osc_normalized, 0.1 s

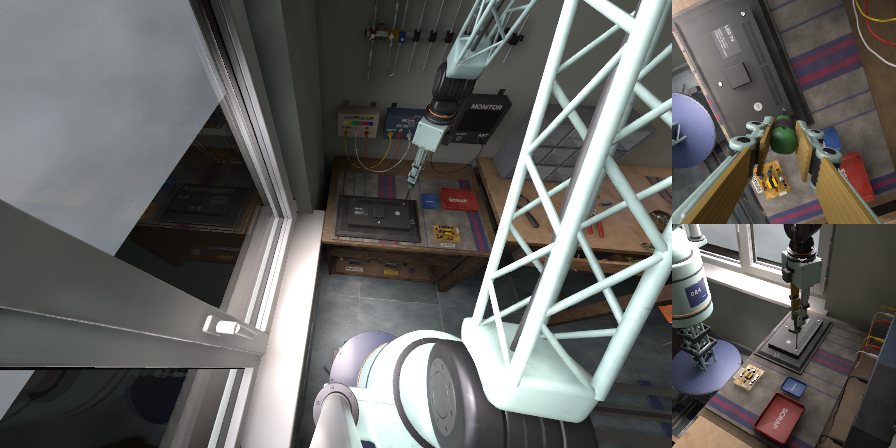R 715 -33 248, 0 0 -100, 86 -51 0, 31. Camera 49 217 882, 54 5 -84, 9 -100 0

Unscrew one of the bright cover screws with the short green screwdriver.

[0.000, 0.000, 0.000, 0.000, -0.001, -0.254, 0.99]
